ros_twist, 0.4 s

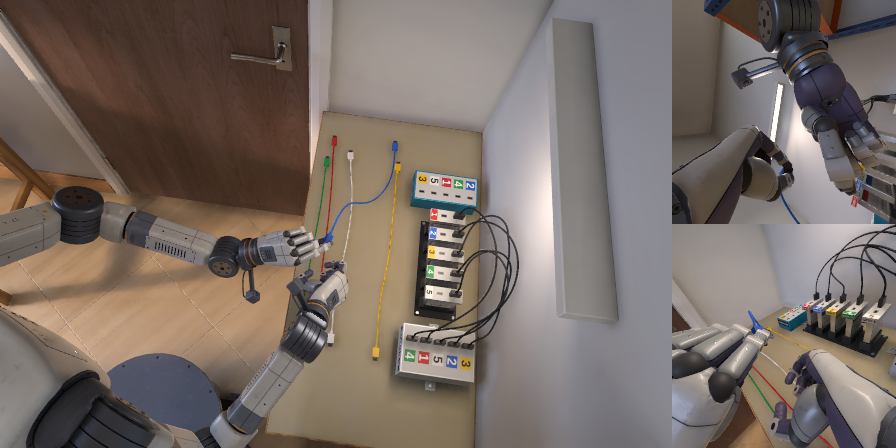R 533 -292 898, 41 64 -65, 82 -57 -4, 15, tips 17 26 107, 17 68 108, 6 43 74, -10 40 66, -21 39 60. L 563 -293 986, 80 -59 -11, 26 52 -82, 0, tips 14 -38 124, 18 -56 126, 7 -45 62, -10 -43 56, -22 -42 51. Base. Camera 207 -480 2000, 37 17 -91, 50 -86 4

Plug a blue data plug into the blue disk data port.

right_twist: {linear: {x: -0.001, y: -0.002, z: -0.002}, angular: {x: 0.00, y: 0.00, z: 0.00}}
right_gripper: {position: 0.015}
right_thumb: {thumb_x: 0.000, thumb_y: 0.000, thumb_z: 0.000}
right_index: {index_x: 0.000, index_y: 0.000, index_z: 0.000}
right_middle: {middle_x: 0.000, middle_y: 0.000, middle_z: 0.000}
right_ring: {ring_x: 0.000, ring_y: 0.000, ring_z: 0.000}
right_little: {little_x: 0.000, little_y: 0.000, little_z: 0.000}
left_twist: {linear: {x: -0.014, y: -0.021, z: 0.193}, angular: {x: -0.55, y: 0.36, z: -0.35}}
left_gripper: {position: 0.000}
left_thumb: {thumb_x: 0.004, thumb_y: 0.000, thumb_z: 0.000}
left_index: {index_x: 0.000, index_y: 0.000, index_z: 0.000}
left_middle: {middle_x: 0.000, middle_y: 0.000, middle_z: 0.000}
left_ring: {ring_x: 0.000, ring_y: 0.000, ring_z: 0.000}
left_little: {little_x: 0.000, little_y: 0.000, little_z: 0.000}
cmd_vel: {linear: {x: 0.000, y: 0.000}, angular: {z: 0.000}}
